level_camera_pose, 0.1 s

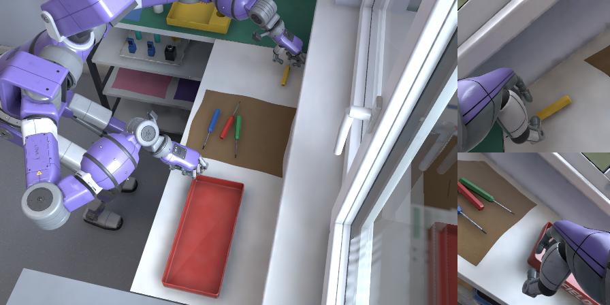R -110 1167 698, 0 100 0, 99 0 -15, 18, tips 17 24 106, 17 71 108, 6 44 74, -10 40 66. L 209 1172 1124, 0 100 0, -96 0 27, 17, tips 17 -24 107, 17 -69 108, 6 -43 74, -10 -40 66. Camera 1970, 1 84 55, 100 -1 0
R473792424500600500599500485018t500500500i500500500m500500500r500500500 L552793531500600500404500527017t500500500i500500500m500500500r500500500

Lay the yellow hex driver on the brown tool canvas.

R473792425500600500599500485018t500500499 L552794530500600500404500527017r500500499
